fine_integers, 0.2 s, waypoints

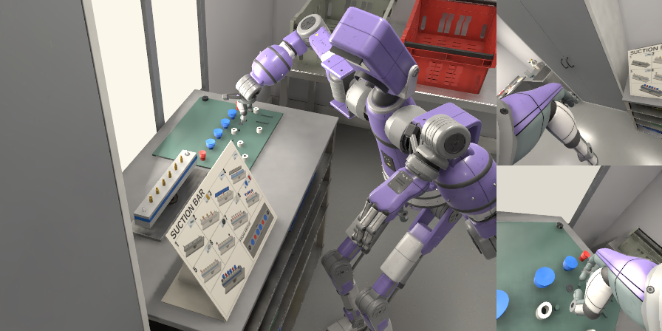R 192 -628 820, 0 0 -100, -42 -91 0, 10, tips 17 29 106, 18 64 108, 6 43 74, -10 40 66. L 434 388 1221, 0 0 -100, -100 0 0, 96, tips 15 12 123, 21 -106 124, 4 -106 125, -13 -107 122. Base. Camera 1072 984 2033, -38 -69 -62, -87 49 0
19230,-62814,81953,30644,-6758,-12,964,1734,2908,10608,1759,6428,10759,596,4317,7404,-990,4032,6629,43376,38807,122123,-22191,22214,-30,9600,1504,1204,12307,2108,-10567,12423,398,-10621,12530,-1253,-10689,12155,0,0,0

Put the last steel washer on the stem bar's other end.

19305,-63156,81152,30647,-6752,-11,995,1717,2815,10643,1747,6417,10758,585,4329,7427,-989,4039,6631,43378,38807,122122,-22214,22215,1,9600,1504,1204,12307,2108,-10567,12423,398,-10621,12530,-1253,-10689,12155,-1,0,-1
